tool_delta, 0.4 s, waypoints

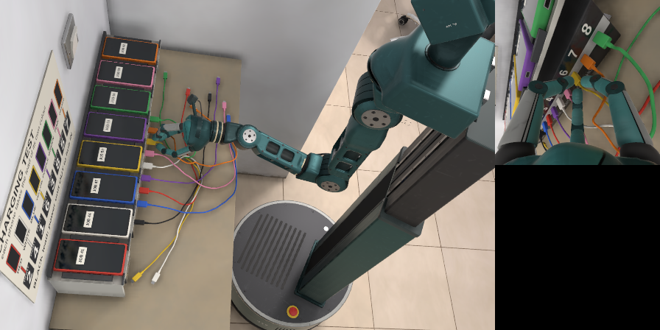R -52 1160 690, -84 54 2, 54 84 -2, 14, tips 0 -15 152, 13 8 153, -13 8 153. Base. Camera 1228, 15 87 47, 99 -17 0

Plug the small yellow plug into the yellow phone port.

R500490483t500500500i500500499m500500500 B500500500
